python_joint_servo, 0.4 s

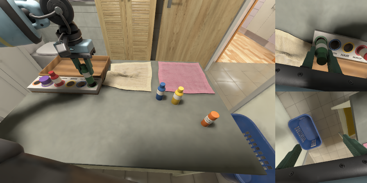R joints 28 113 22 95 114 -102 13, 420 -514 216, 0 0 -100, 0 100 0, 110. L joints 143 53 -97 101 -77 96 -124, 522 293 107, -1 0 -100, -14 99 0, 30. Torso joints 297. Base. Head 11 49. Camera 224 16 375, 65 13 -75, 20 -98 0
right.servo_j([0.492, 1.964, 0.381, 1.657, 1.994, -1.785, 0.229])
right.gripper.move(0.110)
left.servo_j([2.487, 0.921, -1.697, 1.755, -1.347, 1.668, -2.165])
left.gripper.move(0.030)
torso.move(0.297)
base.move(0.000, 0.000, 0.000)
head.move(0.199, 0.852)

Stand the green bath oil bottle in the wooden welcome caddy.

left.servo_j([2.446, 0.929, -1.706, 1.774, -1.379, 1.629, -2.157])
left.gripper.move(0.023)
head.move(0.197, 0.852)
